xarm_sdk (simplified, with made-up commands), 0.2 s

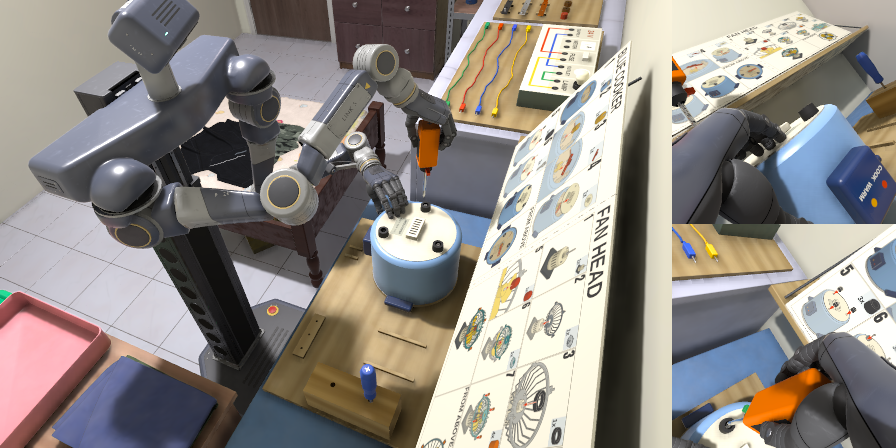R 520 231 377, -2 1 -100, 87 50 -1, 36, tips 15 19 124, 20 70 125, 4 70 125, -12 70 121, -27 66 109. L 430 196 147, 51 -51 -69, -49 49 -72, 84, tips 15 3 124, 21 -97 125, 4 -97 125, -12 -97 122, -27 -96 107. Base. Camera 758 -603 1003, -37 60 -71, 90 42 -10
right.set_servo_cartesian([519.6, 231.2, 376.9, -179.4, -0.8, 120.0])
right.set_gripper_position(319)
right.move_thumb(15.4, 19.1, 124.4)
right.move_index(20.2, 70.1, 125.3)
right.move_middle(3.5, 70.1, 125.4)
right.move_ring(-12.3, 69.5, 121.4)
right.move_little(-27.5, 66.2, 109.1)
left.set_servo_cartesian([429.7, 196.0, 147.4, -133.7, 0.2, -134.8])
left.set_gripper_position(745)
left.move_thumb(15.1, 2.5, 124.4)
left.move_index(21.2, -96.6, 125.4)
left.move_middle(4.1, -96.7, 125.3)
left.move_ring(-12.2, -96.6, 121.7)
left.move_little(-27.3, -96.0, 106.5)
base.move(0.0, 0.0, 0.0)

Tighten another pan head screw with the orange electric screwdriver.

right.set_servo_cartesian([521.1, 232.1, 375.1, -179.6, 0.3, 120.0])
right.set_gripper_position(185)
right.move_thumb(14.4, 54.1, 113.4)
right.move_index(20.3, 50.1, 119.3)
right.move_middle(3.8, 61.5, 122.3)
right.move_ring(-12.6, 64.6, 120.5)
right.move_little(-27.4, 66.1, 109.1)
left.set_servo_cartesian([430.2, 196.7, 142.0, -134.8, 0.0, -134.7])
left.set_gripper_position(615)
left.move_thumb(15.1, 3.3, 123.9)
left.move_index(21.0, -88.8, 126.5)
left.move_middle(4.0, -90.3, 125.5)
left.move_ring(-12.1, -96.6, 121.7)
left.move_little(-28.3, -97.6, 105.7)
base.move(-0.1, -0.1, 0.0)
